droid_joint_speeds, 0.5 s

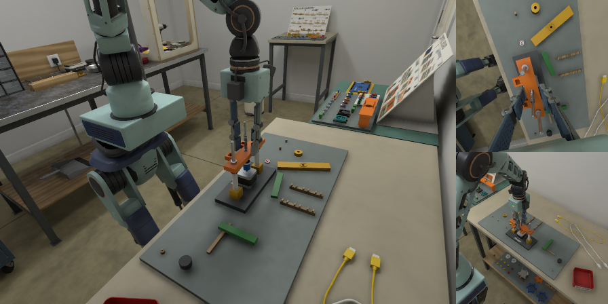R joints 36 22 45 118 -25 49 -66, 442 -3 148, 0 -6 -100, 100 -1 0, 39. Torso joints 399. Base. Camera 714 -480 475, -48 70 -53, 85 53 -7

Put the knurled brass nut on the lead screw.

[0.00, -0.19, 0.16, -0.29, 0.25, 0.41, -0.18, 0.72, 0.000, 0.000, 0.000, 0.000]
